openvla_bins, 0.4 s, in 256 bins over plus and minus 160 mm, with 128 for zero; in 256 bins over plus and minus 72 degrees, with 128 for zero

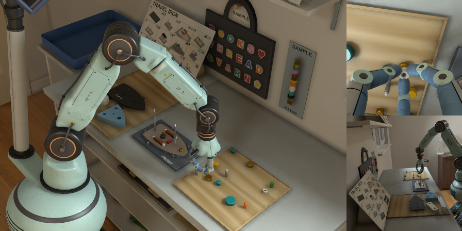R 109 183 1677, 0 79 61, -32 -58 75, 11, tips 0 -13 146, 12 6 146, -13 7 146. Base. Camera 1261, 0 -78 -62

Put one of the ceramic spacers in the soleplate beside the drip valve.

88 60 159 128 133 132 0 128 128 128 128 128 128 128 128 128 128 128 128
